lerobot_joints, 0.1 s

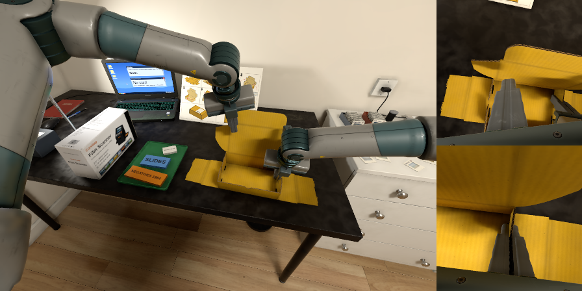R joints 96 28 -112 111 -117 70 -86, 639 -107 18, 40 -2 -92, -5 -100 0, 2. L joints 118 27 -111 110 -95 66 -79, 648 74 206, 43 -8 -90, 24 -95 20, 0. Torso joints 564. Base. Head 12 40. Camera 134 18 559, 75 16 -64, 21 -98 0
{"right_j1.pos": 96.1, "right_j2.pos": 27.7, "right_j3.pos": -111.7, "right_j4.pos": 111.1, "right_j5.pos": -116.8, "right_j6.pos": 70.4, "right_j7.pos": -85.7, "right_grip.pos": 2, "left_j1.pos": 117.7, "left_j2.pos": 26.7, "left_j3.pos": -110.9, "left_j4.pos": 110.1, "left_j5.pos": -95.0, "left_j6.pos": 66.3, "left_j7.pos": -78.6, "left_grip.pos": 0, "t1.pos": 564.2, "forward.pos": 0.0, "left.pos": 0.0, "turn_left.pos": 0.0, "pan.pos": 12.0, "tilt.pos": 39.9}

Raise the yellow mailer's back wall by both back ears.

{"right_j1.pos": 94.9, "right_j2.pos": 27.4, "right_j3.pos": -112.4, "right_j4.pos": 110.0, "right_j5.pos": -117.2, "right_j6.pos": 69.5, "right_j7.pos": -86.3, "right_grip.pos": 0, "left_j1.pos": 116.9, "left_j2.pos": 27.2, "left_j3.pos": -116.9, "left_j4.pos": 127.6, "left_j5.pos": -115.2, "left_j6.pos": 69.3, "left_j7.pos": -67.4, "left_grip.pos": 25, "t1.pos": 563.1, "forward.pos": 0.0, "left.pos": 0.1, "turn_left.pos": 0.0, "pan.pos": 11.9, "tilt.pos": 39.9}
